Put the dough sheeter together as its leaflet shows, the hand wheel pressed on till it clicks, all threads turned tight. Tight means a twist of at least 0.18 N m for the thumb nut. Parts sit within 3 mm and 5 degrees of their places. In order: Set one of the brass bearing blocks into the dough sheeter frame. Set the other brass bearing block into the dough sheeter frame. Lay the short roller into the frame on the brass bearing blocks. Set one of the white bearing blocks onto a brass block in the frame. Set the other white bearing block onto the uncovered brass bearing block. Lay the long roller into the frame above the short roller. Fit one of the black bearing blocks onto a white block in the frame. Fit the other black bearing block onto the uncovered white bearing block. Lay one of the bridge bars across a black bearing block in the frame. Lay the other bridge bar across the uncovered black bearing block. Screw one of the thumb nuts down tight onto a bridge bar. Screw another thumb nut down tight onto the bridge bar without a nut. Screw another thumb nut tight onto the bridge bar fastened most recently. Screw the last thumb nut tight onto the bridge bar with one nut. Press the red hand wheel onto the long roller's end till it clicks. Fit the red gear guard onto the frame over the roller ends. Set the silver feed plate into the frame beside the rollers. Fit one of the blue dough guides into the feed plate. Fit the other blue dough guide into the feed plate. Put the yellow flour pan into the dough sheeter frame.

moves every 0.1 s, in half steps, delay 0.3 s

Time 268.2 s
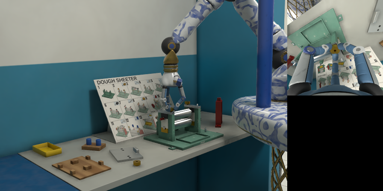C508 R527562580500600501416500554018t500482645i515507645m486509645e588445580

R501498504499622501500
R503498503500622500500t500520489i473491482m524483482e500502460
R503498503500622500500
R504498501499622501500
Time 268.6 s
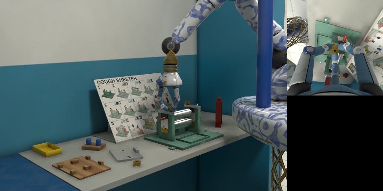C508 R527562580499600501488499599018t500482645i514508645m484508645e588445573

R504498501499622501500
R504498501500622500500
R503498500500622500500
R504498499500614500500
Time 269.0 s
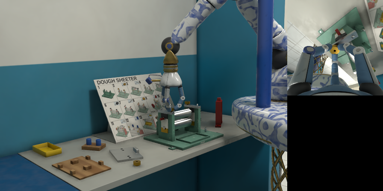C508 R527562580499600500560500580018t500482645i514508645m484508645e588446566

R501498499500574500500i474490483m526484481
R501498499
hold
hold
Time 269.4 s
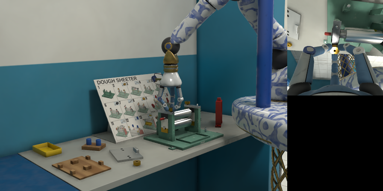C508 R527562580500600501599500516018t500483645i514509645m484508645e588448560

Rt500511495i486494493m514491492
R501498499500488500500t500501500i499500500m501500500
R501498499500448500500t500499500i501500500m499500500
R503498500501404499500t500498500i501501500m499500500
R503500500501380499500t500498499i501501499m499501499
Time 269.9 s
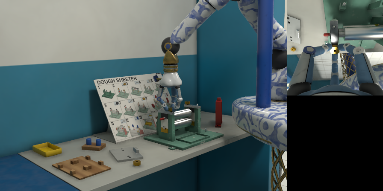C508 R527562580500600501597500523021t500481646i515509646m483509646e588448560

R501500501501376499500t500498499i502501499m498502499
R500498503501378499500t500497500i503501500m497502500
R499498501501380499500t500498500i503500499m498501500
R499500501500378500500i501500500
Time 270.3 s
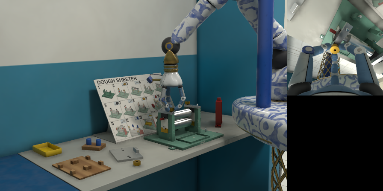C508 R528562580500600501558499582025t500479645i516511645m482509645e588446567

R499500501500378500500i502501501m498501501e500496528
R500498503501378499500t500498501i503502501m498502501
R500498500501378499500i503502501
R500500500500378497500t500498501m499502501
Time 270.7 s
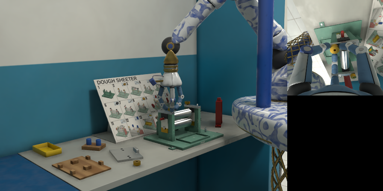C508 R527562581499600501475499597029t500477645i519511645m480510645e588445573

R500500500500376497500
R499500499501378499500i501500501
R499500499501378499500
R499500499501380499500t500499500
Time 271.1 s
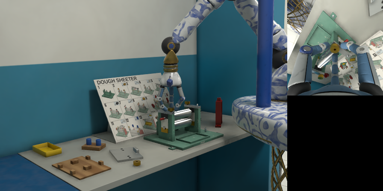C508 R527562581500600501409499542034t500475646i522513646m478513647e588445580

R499498499501378499500
R500498500501378499500
R501500499501378499500
R501500499500380497500
